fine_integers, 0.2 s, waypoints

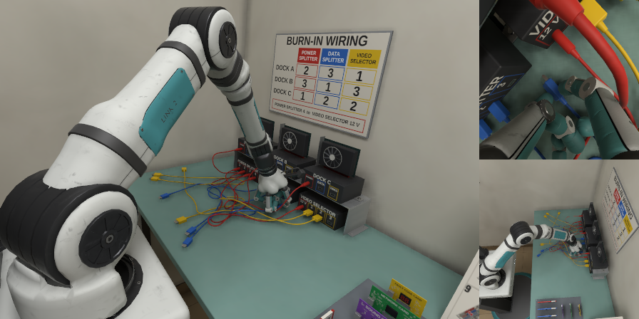R 677 240 819, 42 -8 -91, -89 17 -42, 39, tips 0 28 100, 12 -5 146, 16 22 108, -16 22 108, -16 -4 148. Base. Camera 51 -343 1305, 56 75 -36, 81 -58 6
67731,23959,81912,-17967,21754,-4824,3875,0,2822,9964,1241,-500,14623,1561,2206,10813,-1569,2183,10806,-1553,-433,14790,0,0,0

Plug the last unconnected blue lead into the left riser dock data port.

67716,23862,81613,-17997,21789,-4827,3839,0,2782,9976,1143,-446,14573,1571,2209,10821,-1597,2156,10817,-946,-330,14541,5,1,-2
